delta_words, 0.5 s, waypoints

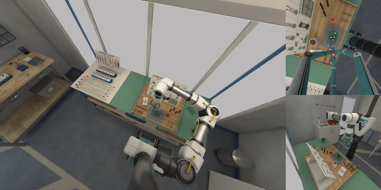R 119 852 345, 0 100 0, -58 -1 -82, 13, tips 0 -12 199, 12 7 200, -11 7 199. Base. Camera 1136, 0 88 48, 100 0 0

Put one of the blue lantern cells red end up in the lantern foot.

R right 19 down 125 away 1 ccw 1 close 12t500511496i486491494m513492494 B500500500
